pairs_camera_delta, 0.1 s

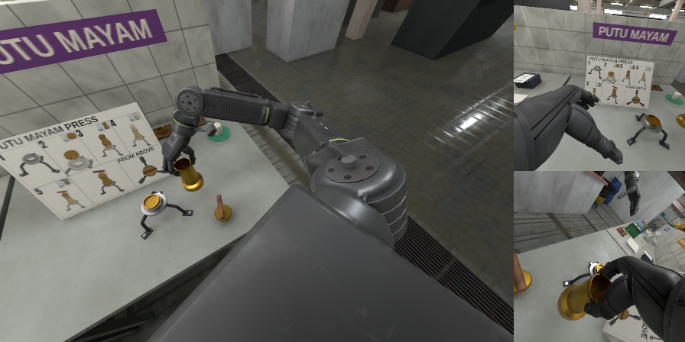R -223 -14 530, 1 57 82, -72 57 -39, 43, tips 13 14 105, 20 69 106, 4 70 105, -8 36 47, -19 35 43. L -470 204 281, 43 -6 90, 79 50 -35, 81, tips 13 10 103, 18 -89 104, 3 -90 105, -11 -90 102, -24 -88 86. Base. Camera 629, 0 -57 -82

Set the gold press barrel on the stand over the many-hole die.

R: position x=-62 y=+6 z=-40 rotation rx=+0.3 ry=-6.2 rz=-8.2 grip=-15 thumb thumb_x=+3 thumb_y=+32 thumb_z=-10 index index_x=-2 index_y=-17 index_z=-2 middle middle_x=+0 middle_y=-17 middle_z=-4 ring ring_x=+0 ring_y=+0 ring_z=+0 little little_x=+0 little_y=+0 little_z=+0 | L: position x=+0 y=+0 z=+0 rotation rx=+0.1 ry=+0.0 rz=+0.0 | base forward=+0 left=+0 turn_left=+0.0
